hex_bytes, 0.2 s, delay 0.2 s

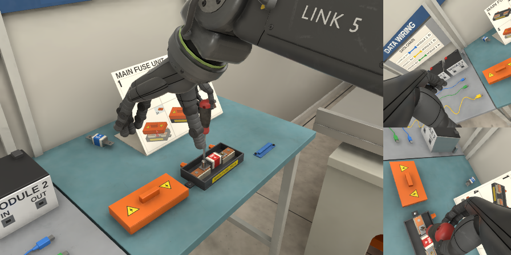R 32 406 785, 35 93 -12, -89 37 26, 27, tips 12 20 104, 18 59 106, 3 59 105, -10 54 102, -23 56 92. L -35 223 358, 0 100 0, 89 0 -46, 81, tips 13 10 103, 18 -89 104, 3 -90 105, -11 -90 102, -24 -88 86. Base. Camera 648, 0 51 86, 100 1 0

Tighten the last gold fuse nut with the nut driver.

7F88048048109F7CEBD99800800800800800800800800800800800800800800800800800800800800800000800800800800800800800800800800800800800800800800800800
